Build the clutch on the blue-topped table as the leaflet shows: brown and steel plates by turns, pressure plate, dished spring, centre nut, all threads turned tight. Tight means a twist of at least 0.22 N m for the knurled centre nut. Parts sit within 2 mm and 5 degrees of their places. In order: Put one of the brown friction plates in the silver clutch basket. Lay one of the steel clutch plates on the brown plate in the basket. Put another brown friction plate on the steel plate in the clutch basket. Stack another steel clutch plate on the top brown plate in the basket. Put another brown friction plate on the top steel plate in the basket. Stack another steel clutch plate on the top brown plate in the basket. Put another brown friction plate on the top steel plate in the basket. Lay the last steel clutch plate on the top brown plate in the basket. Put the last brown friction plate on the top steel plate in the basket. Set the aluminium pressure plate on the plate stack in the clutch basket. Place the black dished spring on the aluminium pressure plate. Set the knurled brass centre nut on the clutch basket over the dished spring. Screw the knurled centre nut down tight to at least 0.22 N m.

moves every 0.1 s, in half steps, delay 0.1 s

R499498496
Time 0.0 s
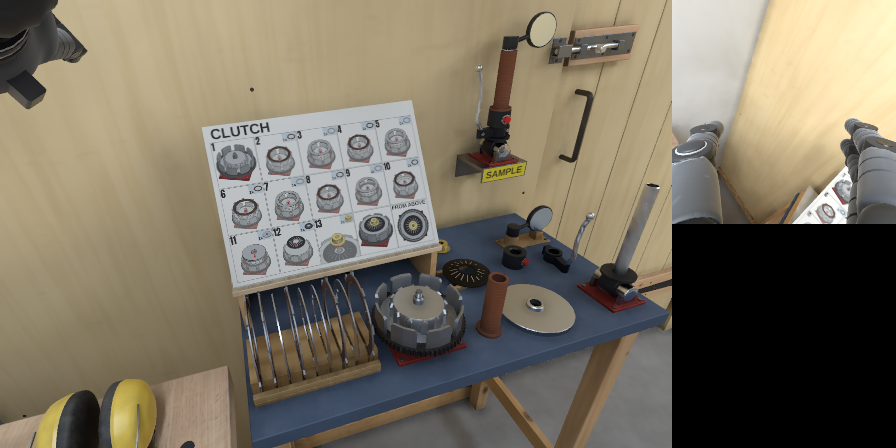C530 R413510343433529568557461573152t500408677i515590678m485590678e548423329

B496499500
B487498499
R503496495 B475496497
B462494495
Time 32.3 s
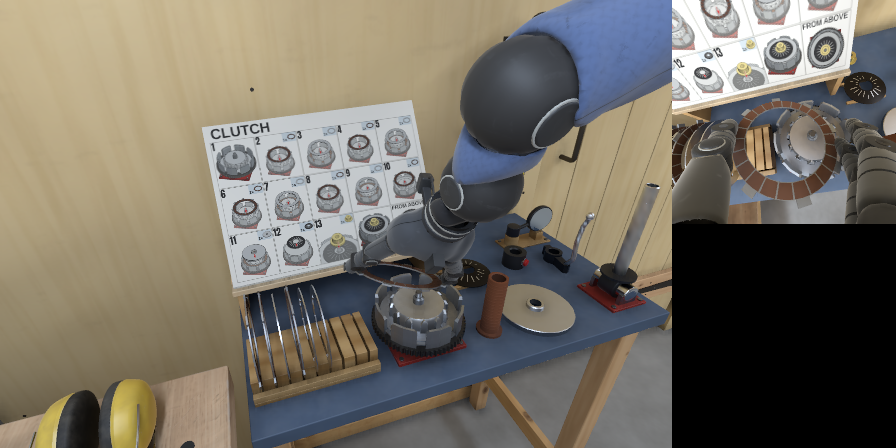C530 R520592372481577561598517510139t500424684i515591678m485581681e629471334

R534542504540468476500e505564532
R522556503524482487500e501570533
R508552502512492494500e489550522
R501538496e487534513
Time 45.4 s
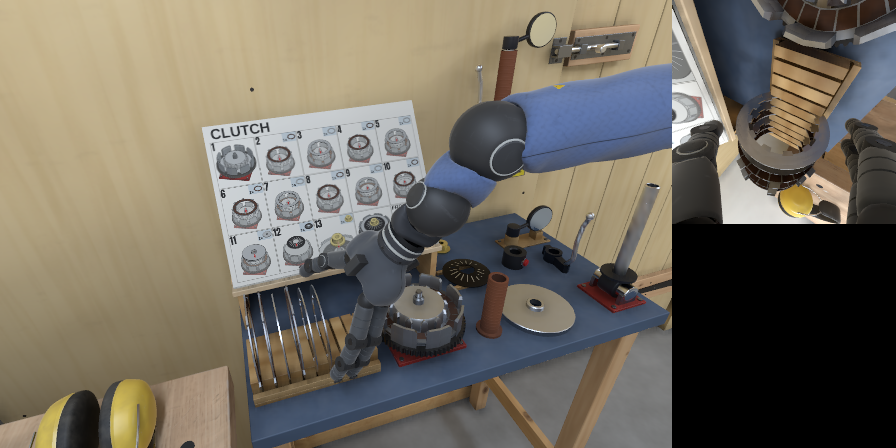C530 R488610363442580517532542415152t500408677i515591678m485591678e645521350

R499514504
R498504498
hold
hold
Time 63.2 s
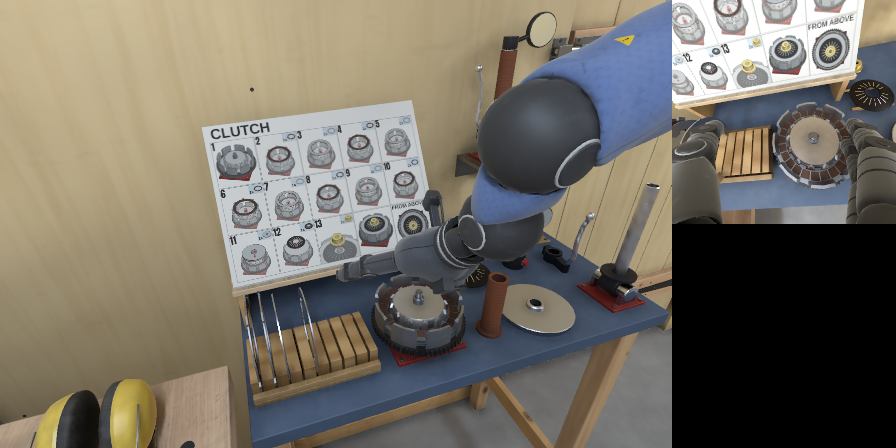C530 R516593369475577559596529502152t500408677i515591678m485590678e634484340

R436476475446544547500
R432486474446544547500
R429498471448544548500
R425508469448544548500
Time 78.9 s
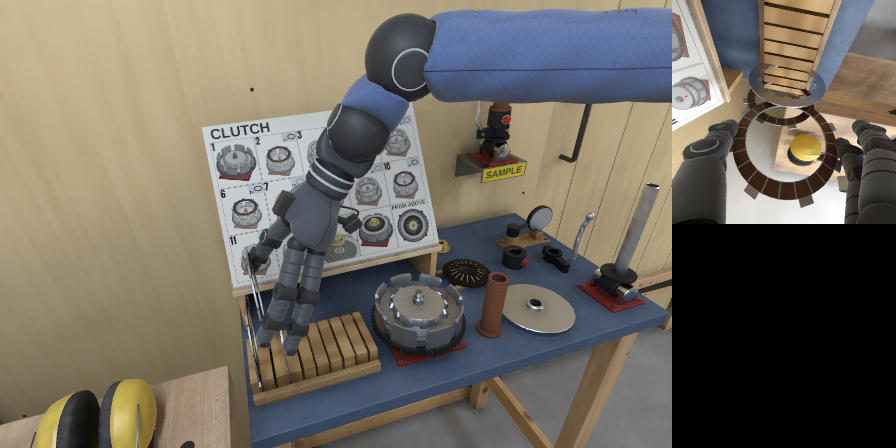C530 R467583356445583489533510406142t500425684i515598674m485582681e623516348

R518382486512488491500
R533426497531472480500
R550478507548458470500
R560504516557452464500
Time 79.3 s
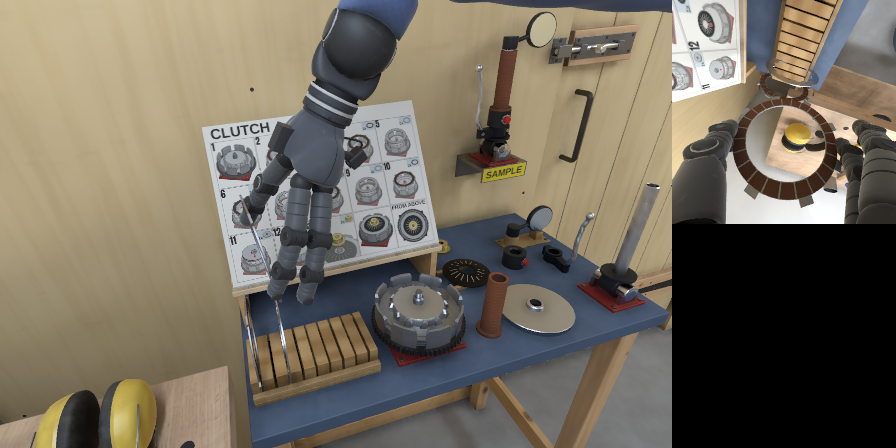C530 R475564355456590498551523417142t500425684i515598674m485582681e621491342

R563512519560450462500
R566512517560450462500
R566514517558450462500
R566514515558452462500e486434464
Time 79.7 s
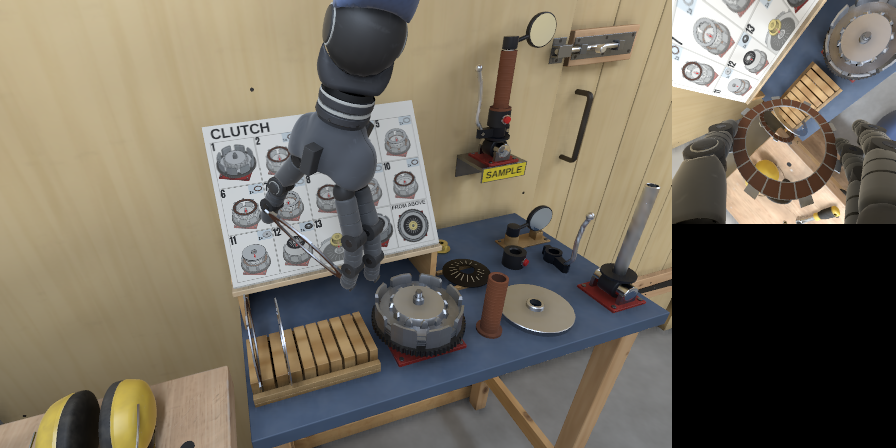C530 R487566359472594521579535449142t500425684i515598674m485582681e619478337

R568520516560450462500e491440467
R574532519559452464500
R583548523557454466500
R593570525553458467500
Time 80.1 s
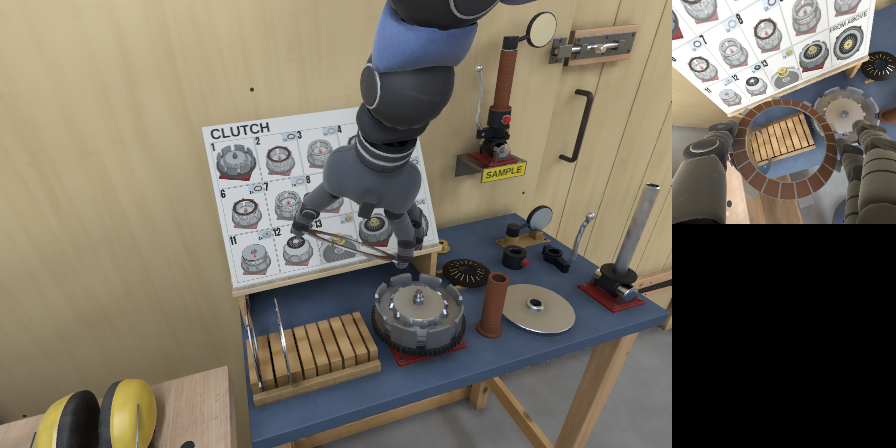C530 R502572365481584551597525494142t500425684i515598674m485582681e619466331

R597582526548462470500
R597590526543464473500e530532519
R591592525541466474500e532540524
R566584515531476482500e525564534
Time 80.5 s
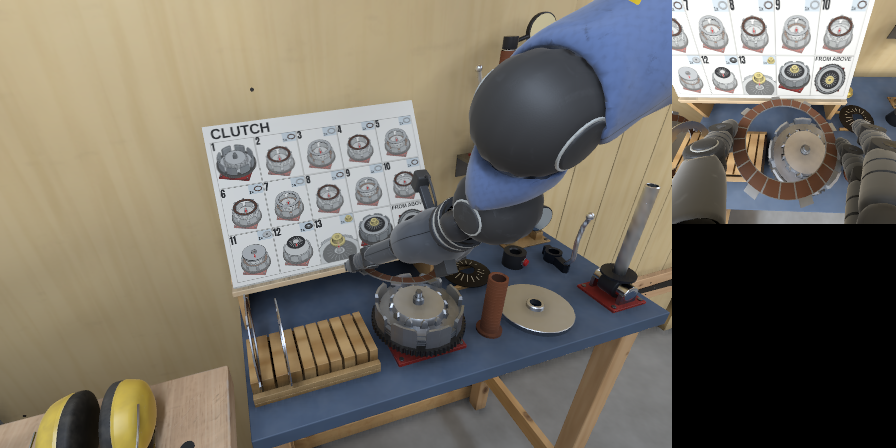C530 R521588372479567571596502527142t500425684i515598674m485582681e625468333

R536576506517486489500e523588544
R516562502507494495500e514580536
R504542499e503550521
R499516496e498526510
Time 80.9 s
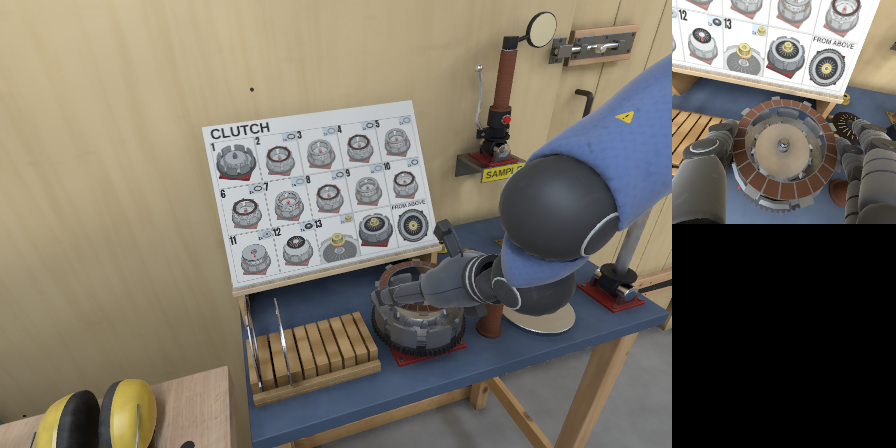C530 R528603374476560576593493536142t500425684i515598674m485582681e629481339

R499502496e501512504
hold
hold
R499504496502502500500
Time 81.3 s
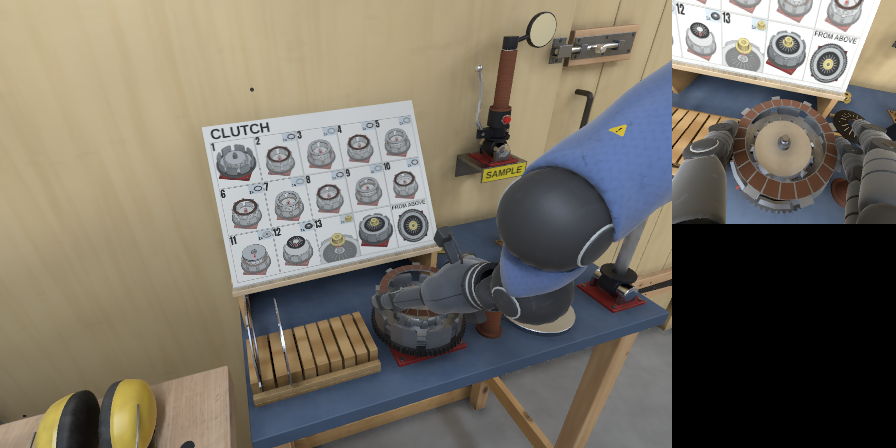C530 R528604374476560576593493535142t500425684i515598674m485582681e629483340

R499510496
R497508495502500500500
hold
hold
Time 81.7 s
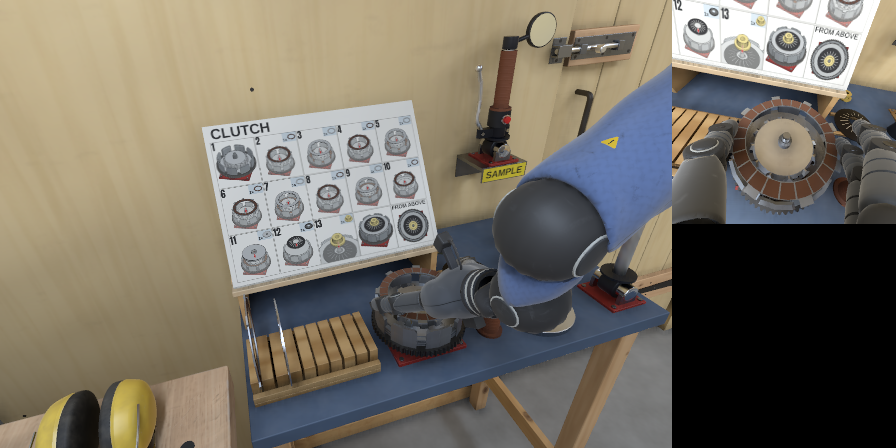C530 R528606374476559577593493535142t500425684i515598674m485582681e627485341

hold
R499498496t500506501m500492502
R498500498t500499500m500500501
R498502498t500498500i500502499m500501500
Rt500497499i500503498m500502499
Rt500498499i500502499m500502499
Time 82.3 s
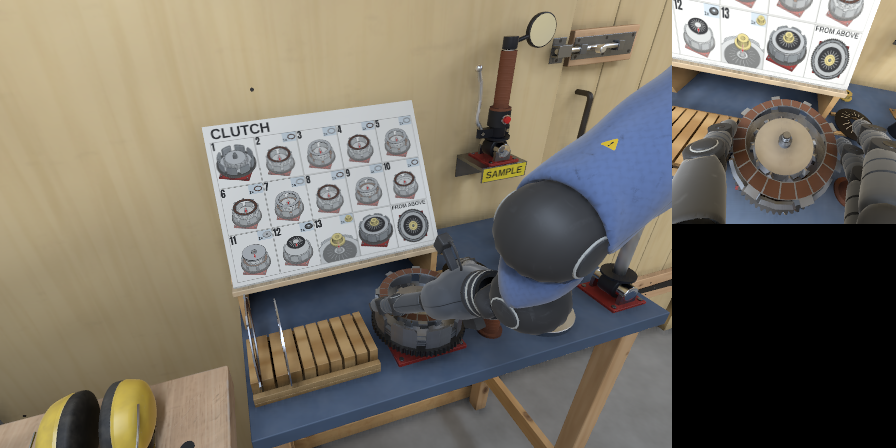C530 R528607374476559577593493535145t500424683i515598674m485584681e627485341

Rt500493497i500499501m500506497
Rt500488495i500496502m500508497
Rt500486494m500508497
Rt500489494i500497501m500505497
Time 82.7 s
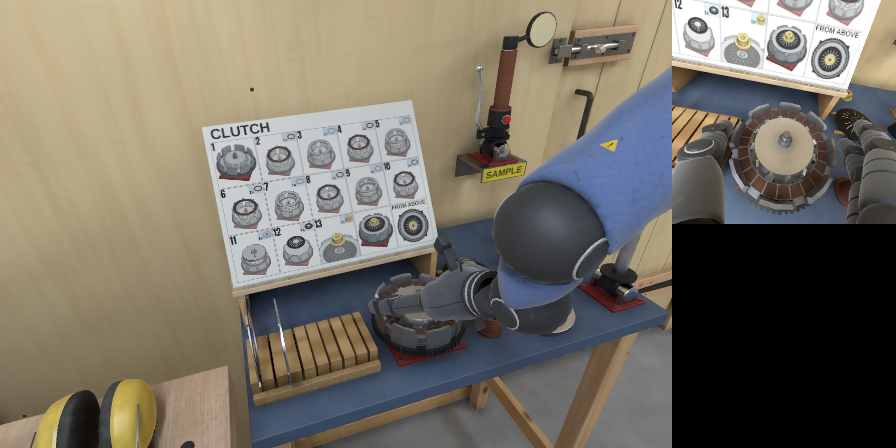C530 R528607374476559577593493535152t500417680i515599674m485589679e627485341

Rt500493496m500503498
Rt500496498i500499501
Ri500499500
hold
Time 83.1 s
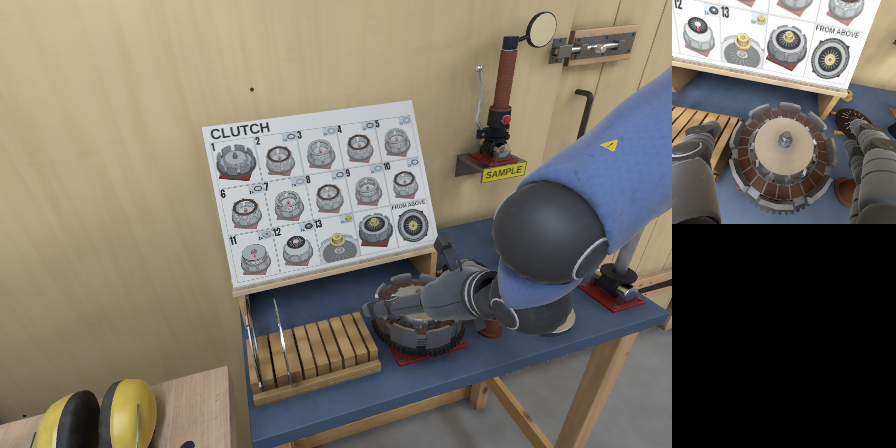C530 R528607374476559577593493535152t500405674i515596675m485594676e627485341

Rt500499500m500501500
R501494496t500504502i500496502m500497502
R501480496t500506503i500498501m500498501
R495462495497504503500t500502501i500501500
R477448491487512511500t500501501i500501500m500498501
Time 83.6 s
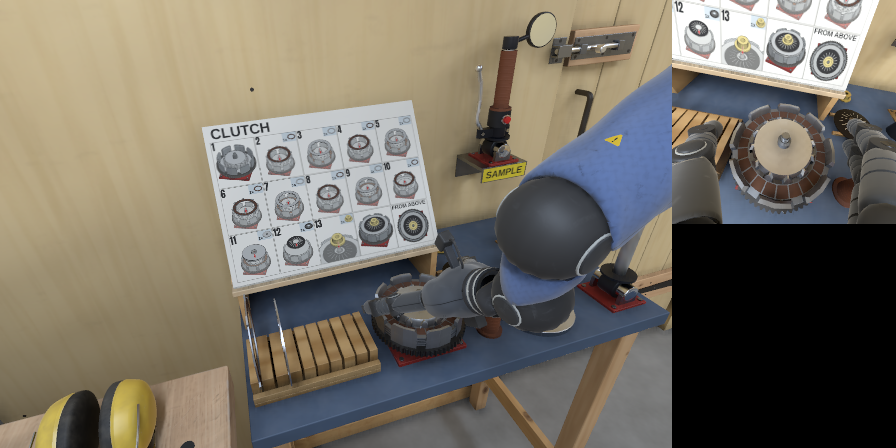C530 R528604374476559577594493535152t500408676i515593677m485592677e628484341

R458444484477520521500t500506502i500495502m500494502
R439452478462532532500t500500499i500499501m500501500
R426462475451540542500t500499499i500498501m500500501e507508504
R420468473446544547500t500497499m500501500e510520509
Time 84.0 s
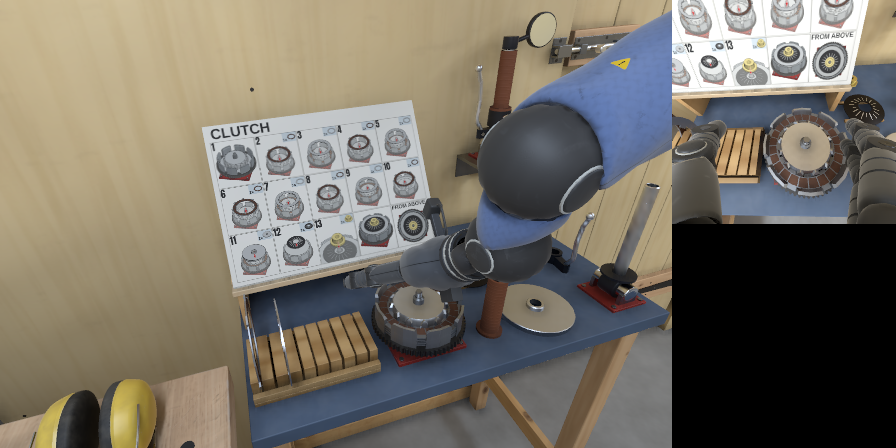C530 R517594369477572565597521512152t500409676i515592677m485592678e629481339

R420470473446544547500
R420474472446544547500
R418482471448544548500
R411494467446544549500
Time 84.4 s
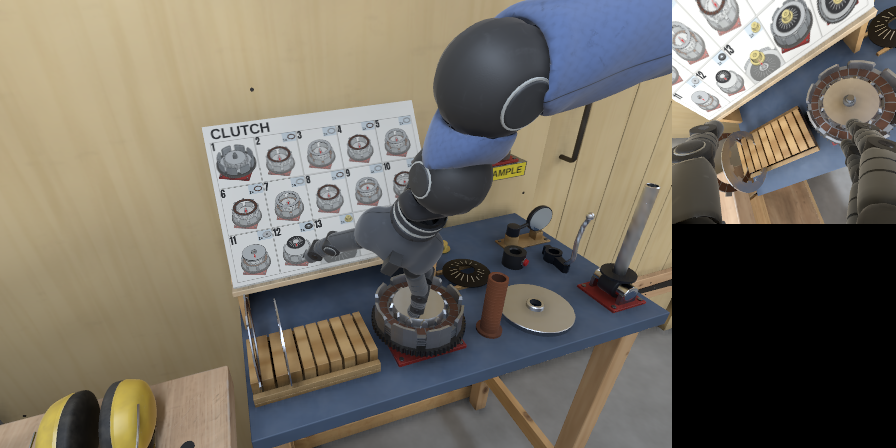C530 R503590364470584546585545474152t500408676i515591678m485590678e630485341

R407504466446544549500e508584527
R405510466448544550500e508594527
R409514467450542548500e509598525
R420522473456536541500
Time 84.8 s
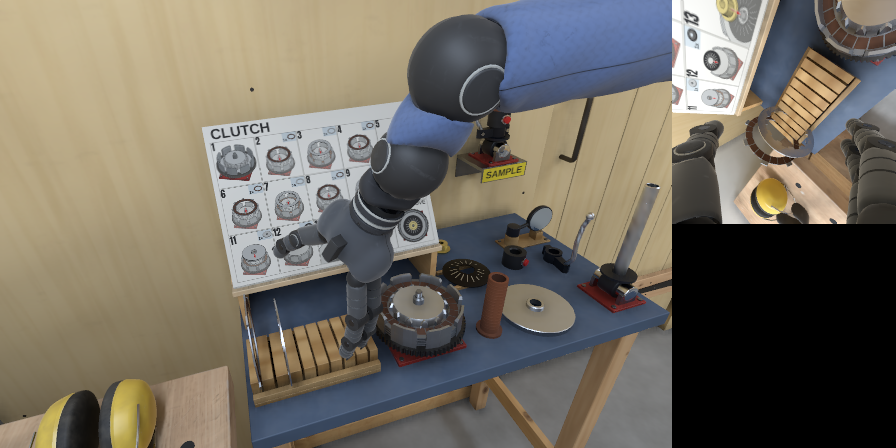C530 R483591356454585525553550431152t500408677i515591678m485590678e630500346

R440526486468526532500
R466532496483514519500
R488530506494504509500
R499518504
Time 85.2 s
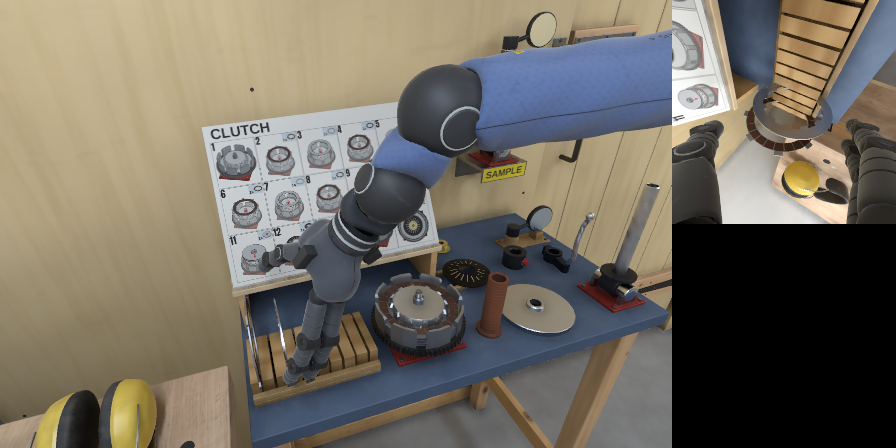C530 R473597354443580517532541415152t500408677i515591678m485590678e629515349

hold
R498498498
hold
hold
R500512490
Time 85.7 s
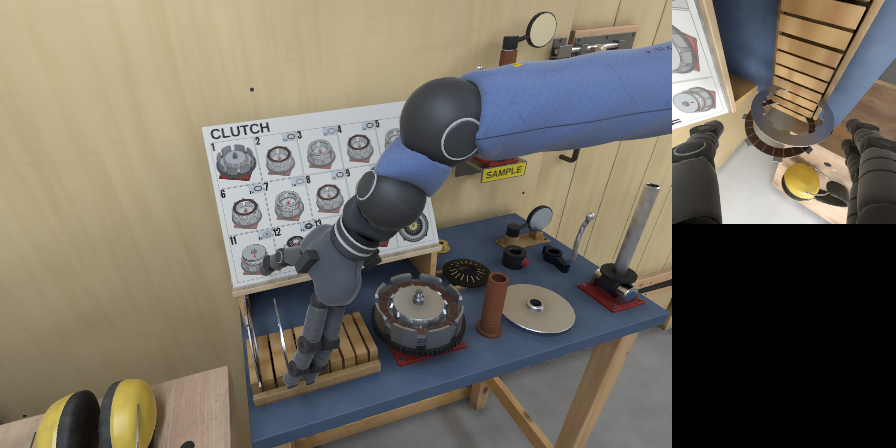C530 R473598355442580517532541415152t500408677i515591678m485590678e630518349

R501528486
R498548498502502500500
R494558515
R496552519e495536503
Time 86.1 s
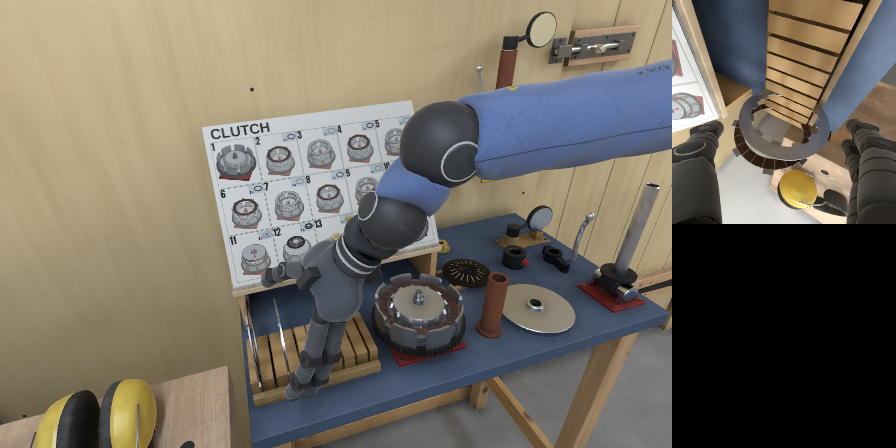C530 R473606354442579518532542415152t500408677i515591678m485590678e630521350

R497536512e498522502
R499514504
R498502500
hold
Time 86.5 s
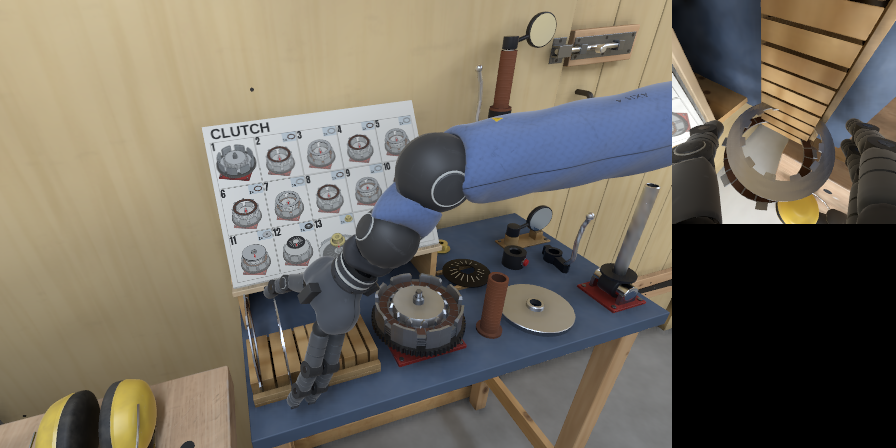C530 R472612357442579518531542415152t500408677i515591678m485590678e629526350

hold
Rt500495497m500503498
Rt500498499m500494502
Rt500515506m500488504
Rt500515506m500488504
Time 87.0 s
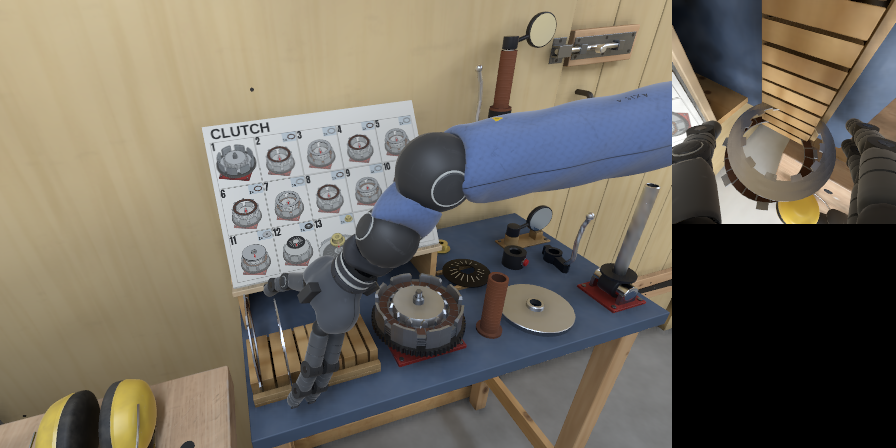C530 R472612357442579518531542415152t500405675i515591678m485591678e629526350

Rt500515506m500488504
Rt500515504m500488503
Rt500515504m500487503
Rt500515504
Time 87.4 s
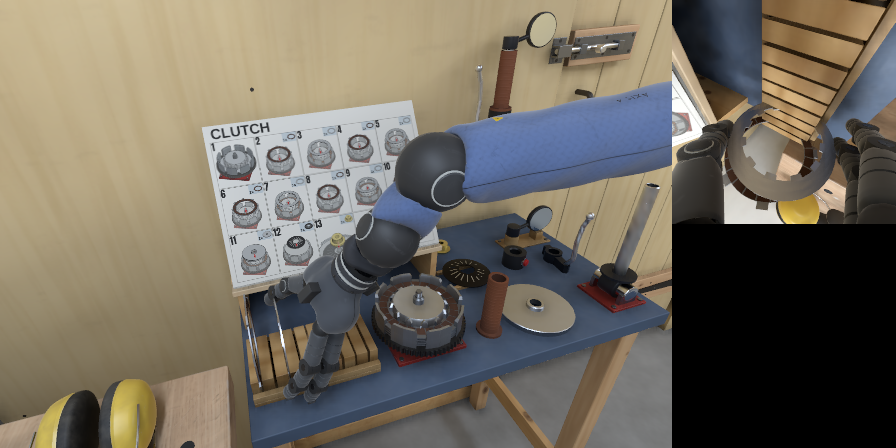C530 R472612357442579518531542415140t500423682i515591678m485578682e629526350

Rt500516504
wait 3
R499498494m500486503
R501496494
R501492494
R499486494
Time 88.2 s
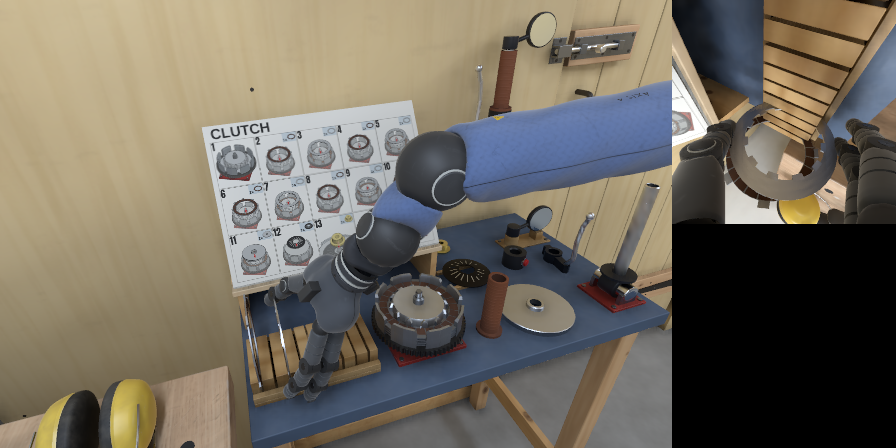C530 R472612357442579518531543415139t500424683i515591678m485579682e629526350

R499478494
R499468494
R500456492
R500442490
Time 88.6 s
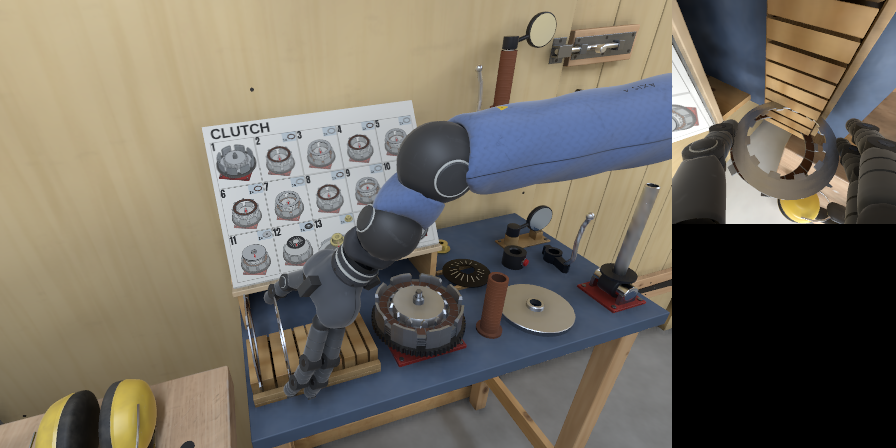C530 R472608357442579518531542415138t500426684i515591678m485582681e630524350

R505418487502496498500e503450495
R511406488508492494500e504430491
R530430496527478480500
R550472507547464464500
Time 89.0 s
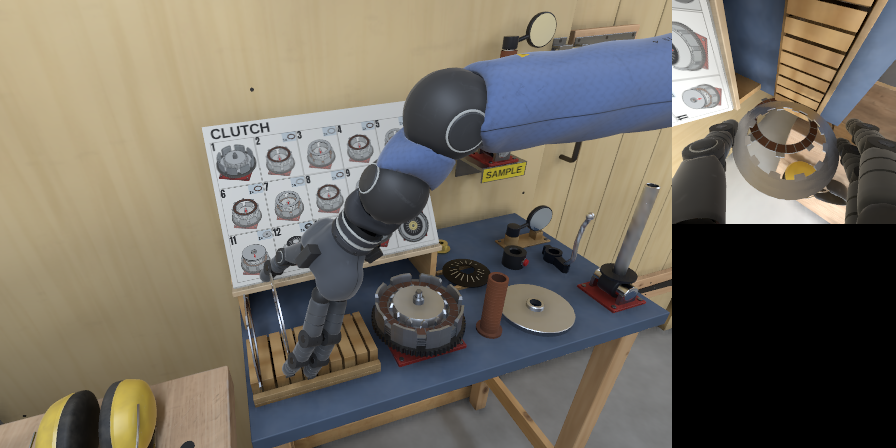C530 R474593355442580518534544417138t500426684i515591678m485582681e631513349

R560502514557456456500
R562512516558456454500
R564516517558456454500
R564514517560456454500e476440480
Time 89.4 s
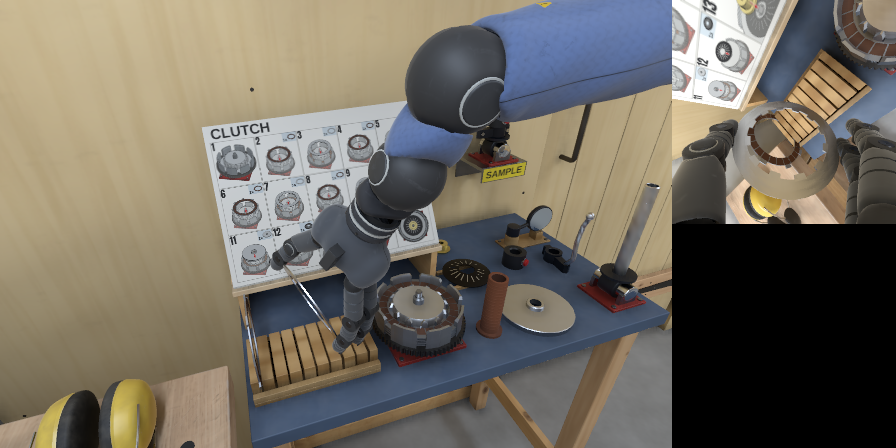C530 R485591358456583534567556451138t500426684i515591678m485582681e627497345

R566516517560456454500e478446481
R566516515559456456500e484454482
R581514521560456454500
R599508527560456454500
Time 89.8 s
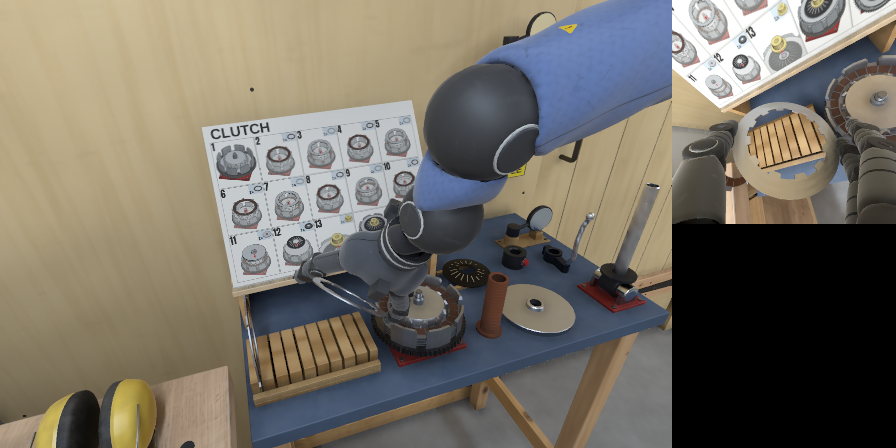C530 R499595363466575556591542499138t500426684i515591678m485582681e624486341

R612506532559456456500
R616508533556458460500
R593528525544468469500e584548519
R556546515527482480500e564574527
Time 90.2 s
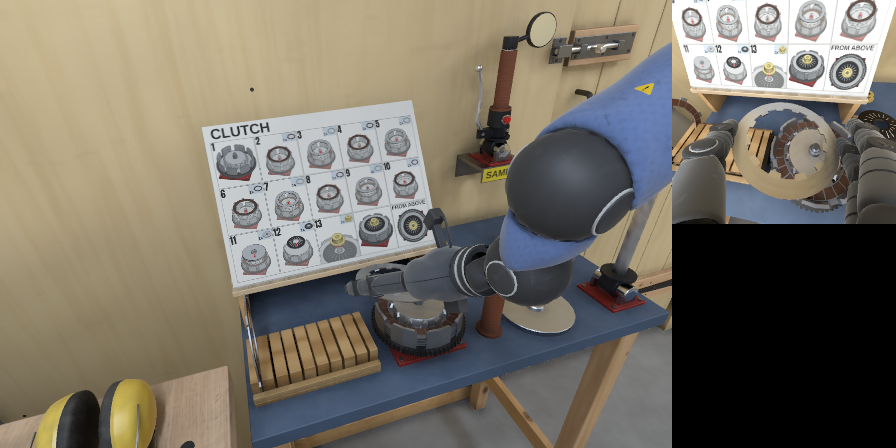C530 R521596371464557574592506540138t500426684i515591678m485582681e636482340

R523550507512492491500e530564521
R504536501
R497514495
R499504494
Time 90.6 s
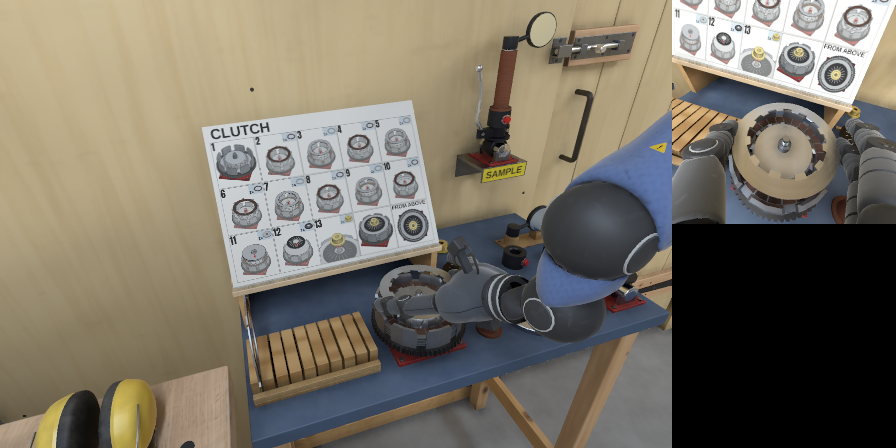C530 R528605374462551578587492548138t500426684i515591678m485582681e643492344

hold
hold
R498502498503498503500e521526507
R499506496509496504500e537544510
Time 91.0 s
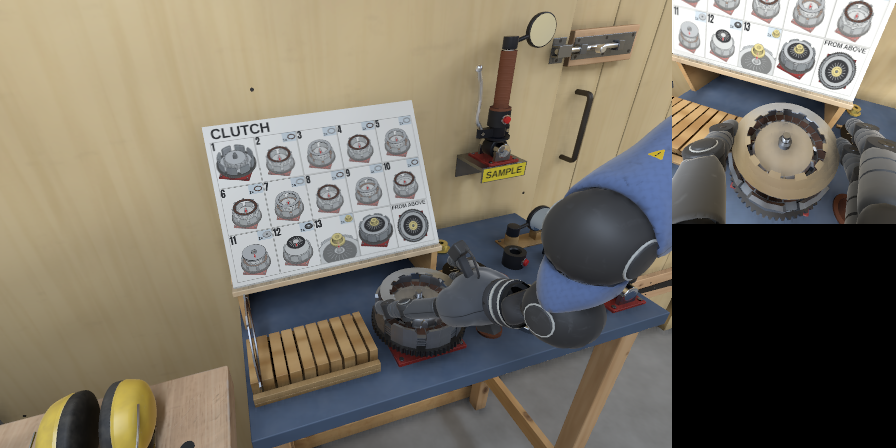C530 R529606374462551578588492548138t500426684i515591678m485582681e643493344

hold
R501498496
hold
hold
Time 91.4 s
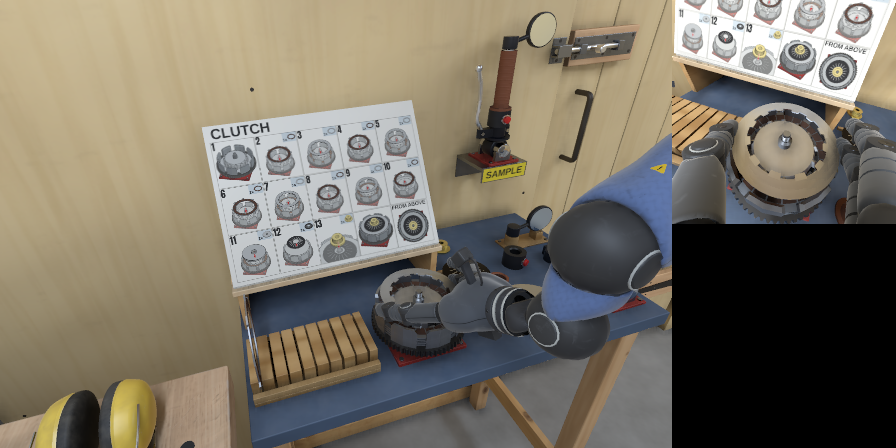C530 R529607374460547579587492549138t500426684i515591678m485582681e647498345

hold
hold
R498498498t500506501m500492502
R499500496t500499500m500500501
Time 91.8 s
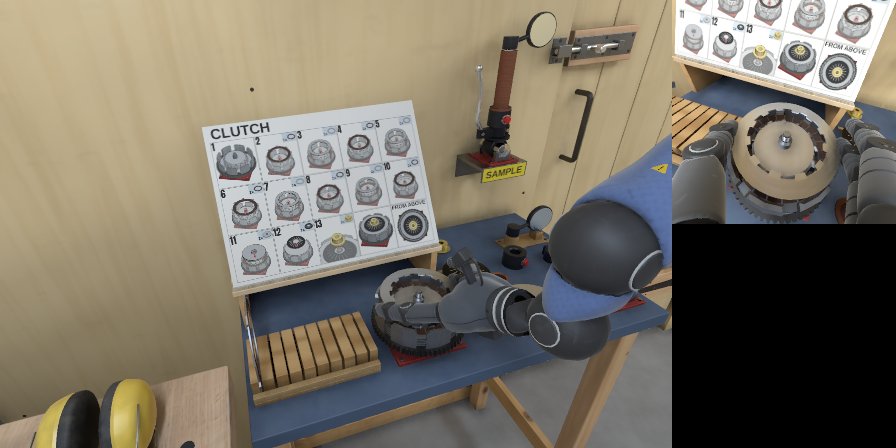C530 R529607374460547579587492549138t500426684i515591678m485582681e647498345

R499500496t500498499i500502499m500501500
R499500496t500497499i500503498m500502500
Rt500496499i500504498m500503499
Ri500502499
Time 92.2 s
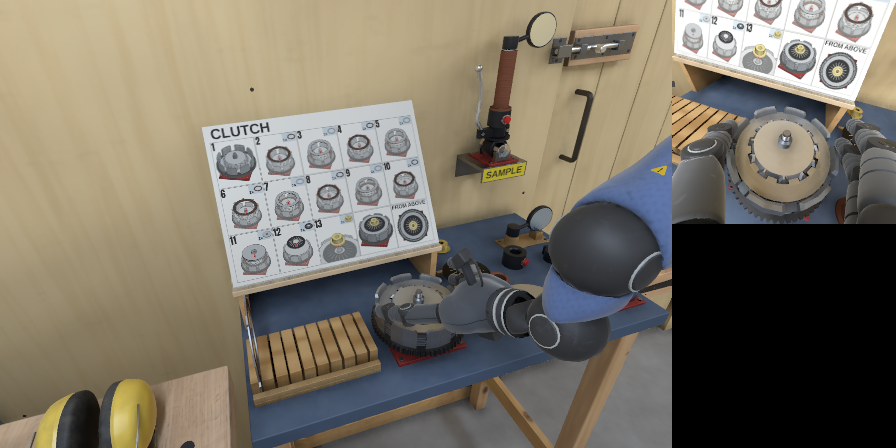C530 R529608374460547579587492549141t500425683i515593677m485584681e647499345

hold
hold
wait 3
R498482498t500488495m500503499
R495464497498500502500t500487494i500496502m500504498
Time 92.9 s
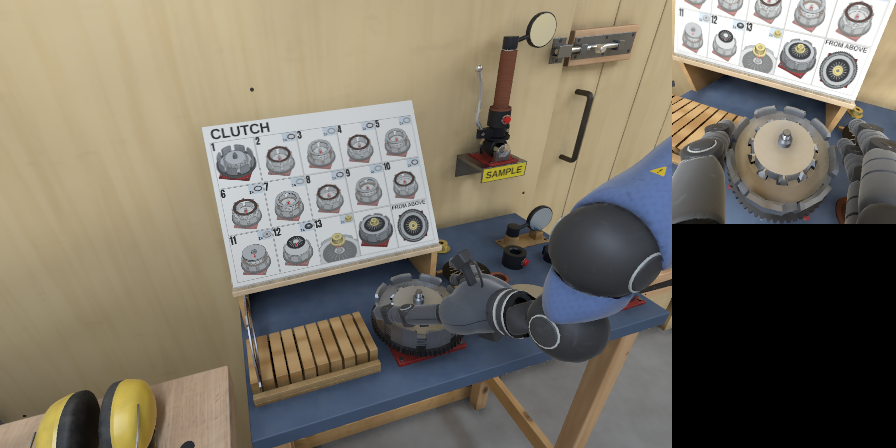C530 R529608373460547579587492549147t500421682i515594676m485587680e647499345

R479448493488510506500
R460444487475520513500e454468494
R436450483459534519500e430464492
R424458485445544524500
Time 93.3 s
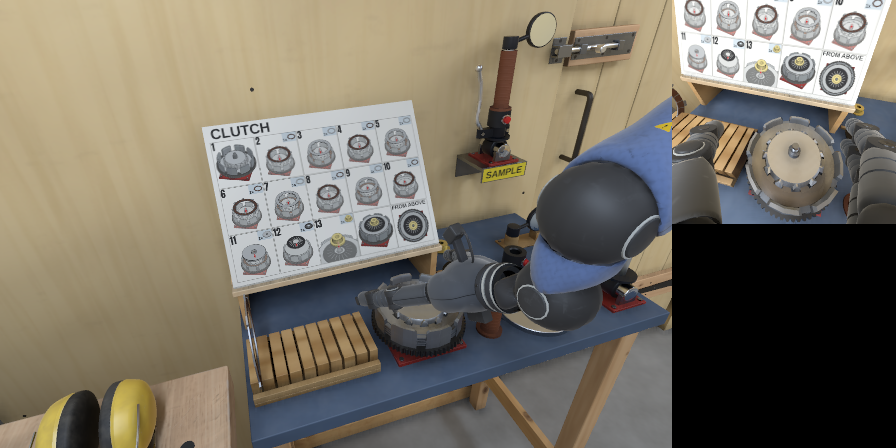C530 R524598372463554576591504541152t500408676i515591678m485590678e643494344

R418466481438550527500
R416468483438552529500
R414468480438552531500
R416470483438550531500
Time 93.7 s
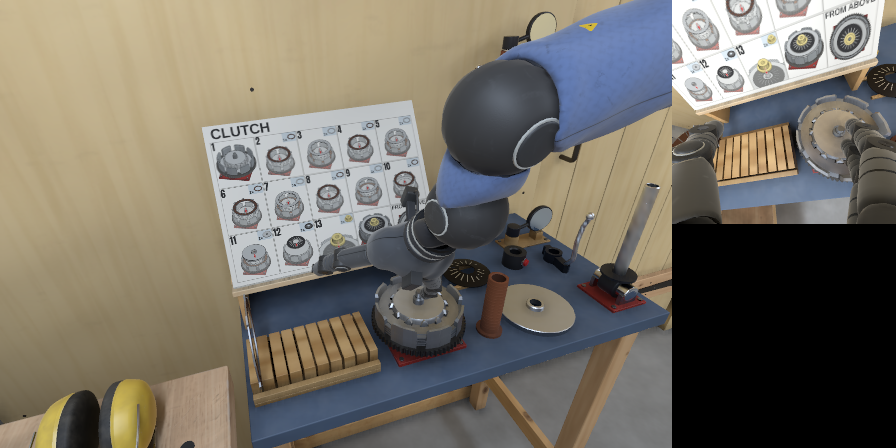C530 R507592368475578558595532499152t500408676i515591678m485590678e630490343

R414474482438548531500
R408484481438548531500e463546510
R402494480438548531500
R402500482439548531500
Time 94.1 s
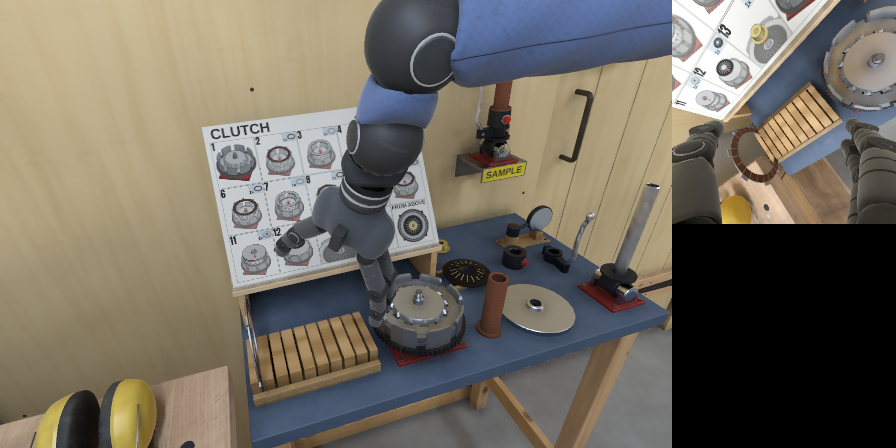C530 R489589363472592528577539450152t500408676i515591678m485590678e621496344

R402506480439548533500
R404508480441548534500
R412516482446544529500
R427522485455534525500
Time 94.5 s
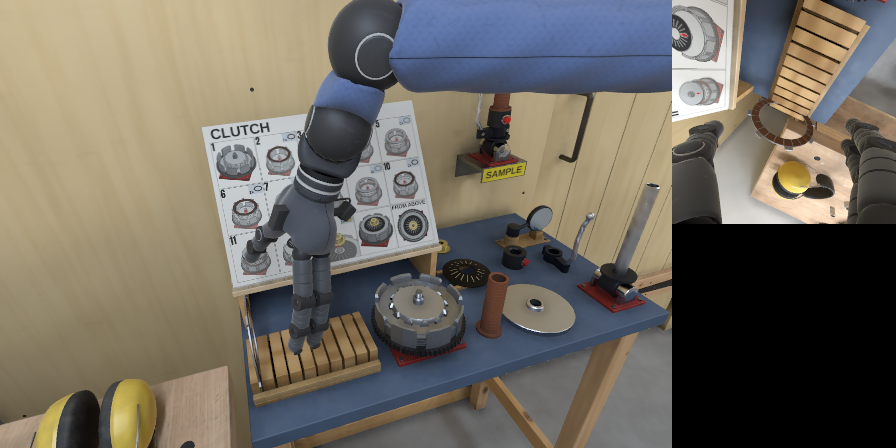C530 R468590358458591499546521414152t500408676i515591678m485590678e613512346

R457530490474520517500
R484534496
R496524499
R500510498502500502500
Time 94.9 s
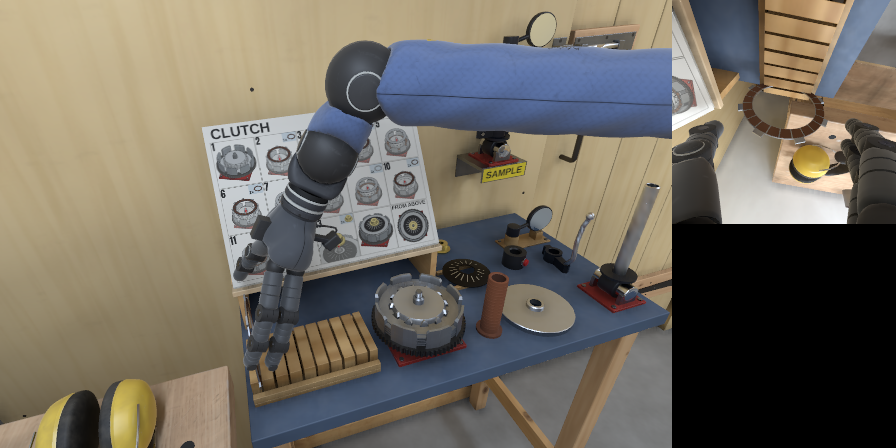C530 R460596357450586490534509406152t500408676i515591678m485590678e611526347

hold
hold
R498514500
R498532500
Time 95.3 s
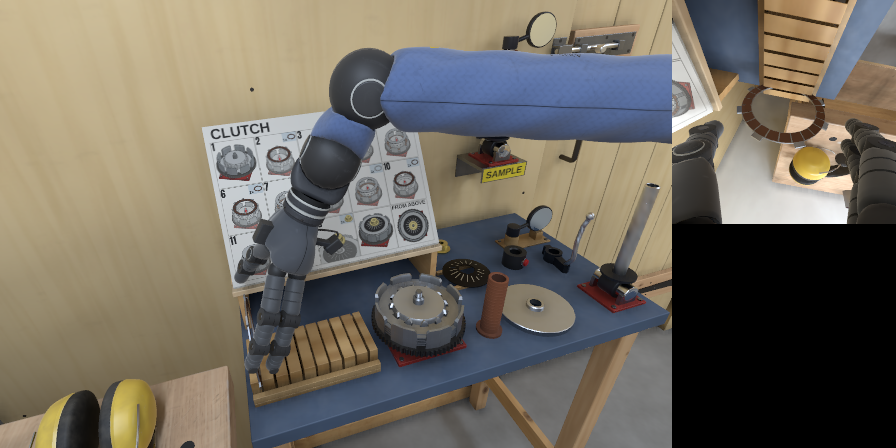C530 R461597357449585490533510406152t500408676i515591678m485590678e612528348

R498552502500502500500
R498558502
R500552502
R500532500
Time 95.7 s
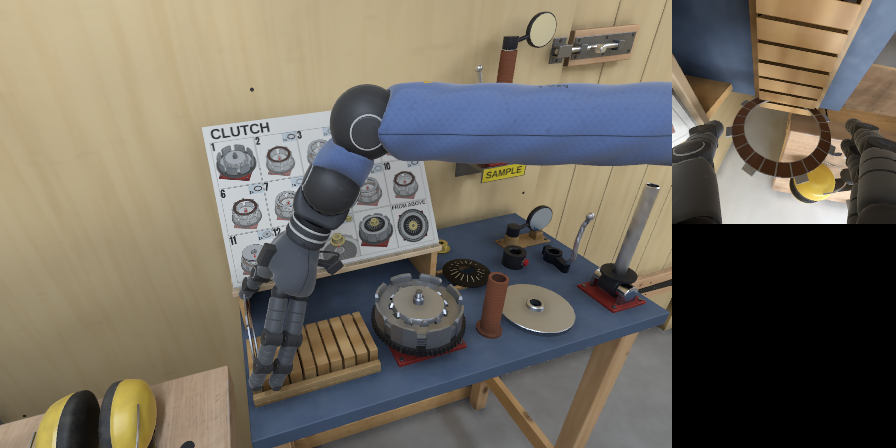C530 R460608358449585491533509406152t500408676i515591678m485590678e612533348

R498516498
hold
R498498498
hold
Rt500495496m500501498
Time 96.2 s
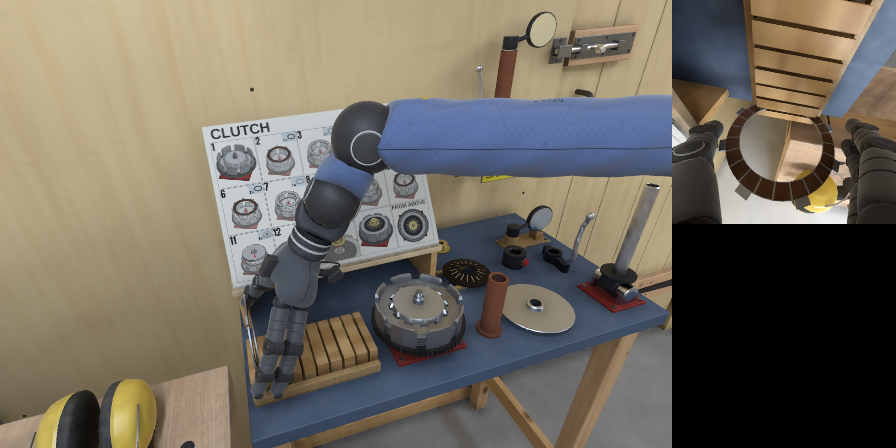C530 R460611358449585491533510406152t500408676i515591678m485590678e612536348

Rt500501500m500493502
Rt500515506m500488504
Rt500515506m500488504
Rt500515505m500488503
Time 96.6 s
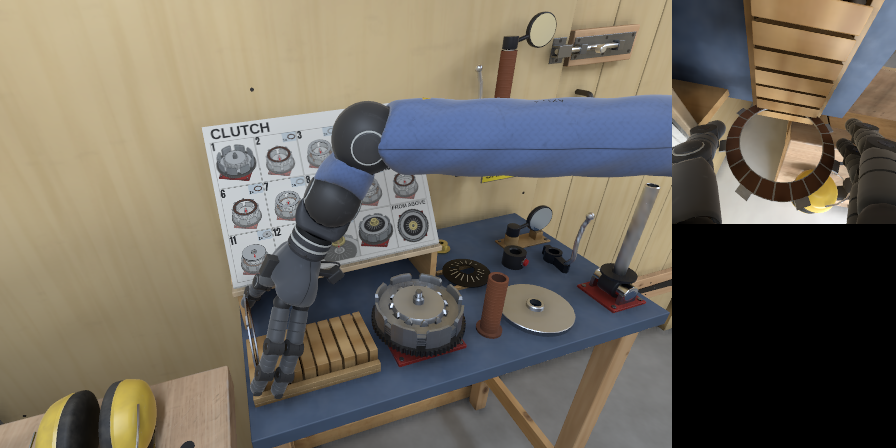C530 R460611358449585491533510406149t500415679i515591678m485582680e612536348

Rt500515504m500488503
Rt500515504m500488503
Rt500515504m500488503
Rt500515504
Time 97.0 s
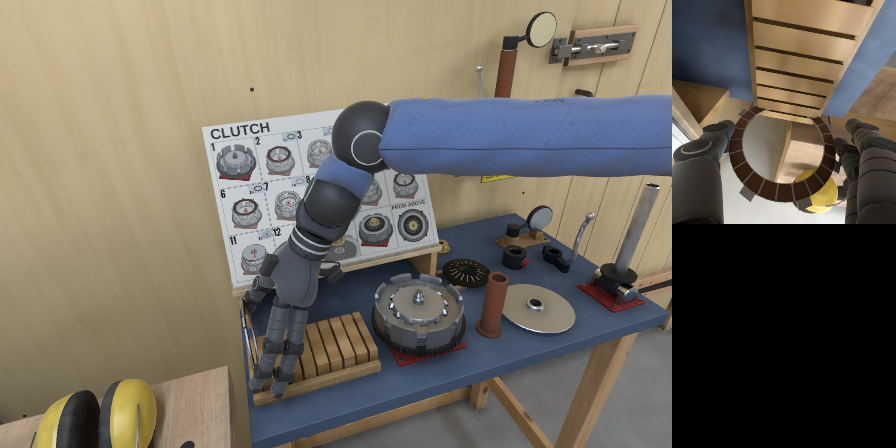C530 R460611358449585491532510406140t500423682i515591678m485579681e612536348

Rt500515504
R499498496t500516504m500486503
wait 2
R501498496
R503494497
R503490497
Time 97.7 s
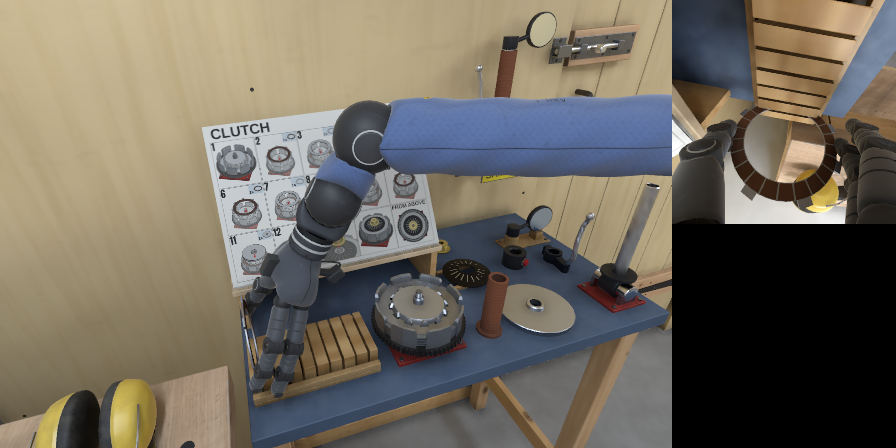C530 R460611358448585492532510406139t500424683i515591678m485580681e612536348

R501486496498500502500e503494503
R501480494499500506500
R503474495498498508500
R502462492
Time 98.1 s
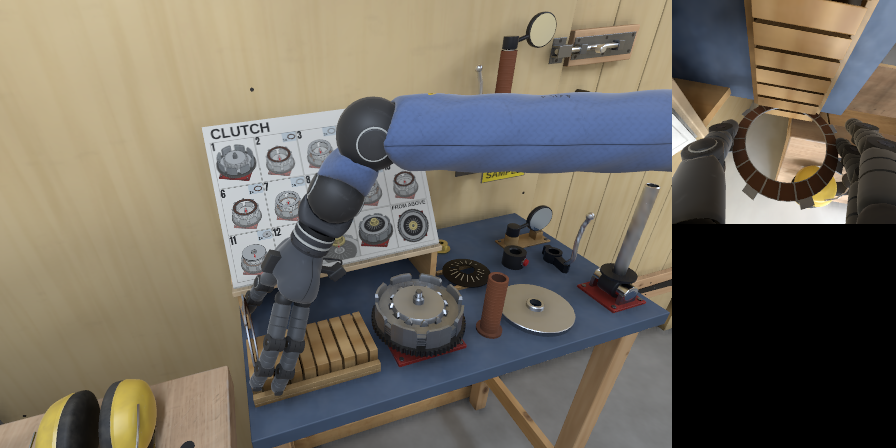C530 R461609358447584491532510406138t500426683i515591678m485582680e614535348

R500452492
R499430487
R507416487502496498500
R530428495519482488500
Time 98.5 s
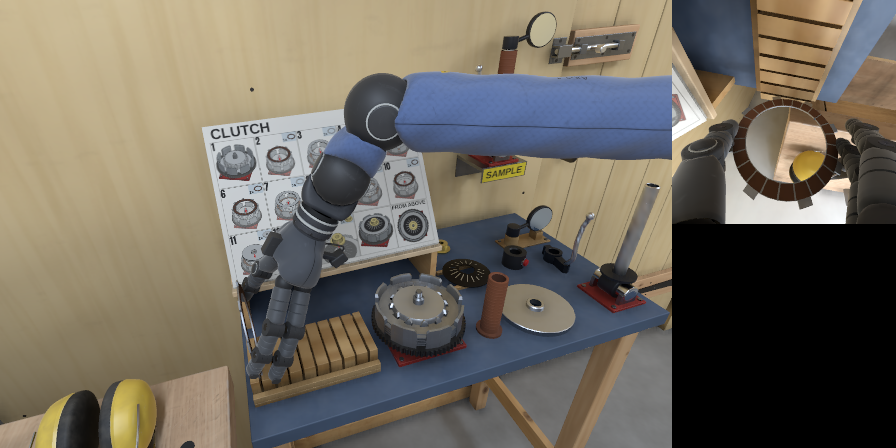C530 R461599356445583490532510406138t500426683i515591678m485582680e616532349

R552454504538466476500
R566482509550458468500
R573502515555454465500
R578512518556452463500
